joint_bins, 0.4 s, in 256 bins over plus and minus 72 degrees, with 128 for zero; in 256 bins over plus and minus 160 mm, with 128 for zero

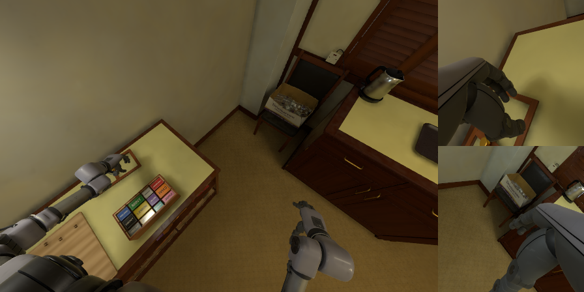R joints -18 0 137 0 -82 0, 350 -270 1103, 0 0 -100, 100 0 0, 96, tips 15 -12 123, 26 105 124, 5 106 125, -16 106 122, -40 102 103. L joints -35 58 88 27 -22 47, 320 626 982, 0 -2 -100, -93 -38 0, 38, tips 15 -20 124, 23 -74 125, 5 -73 125, -11 -40 66, -27 -38 60. Torso joints 689. Base. Camera 221 22 1783, 44 16 -88, 34 -94 0

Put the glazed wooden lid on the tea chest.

128 128 128 128 128 128 255 128 128 128 128 128 128 128 128 128 128 128 128 128 128 128 145 122 101 123 114 156 102 128 128 128 128 128 128 128 128 128 128 128 128 128 128 128 128 128 128 128
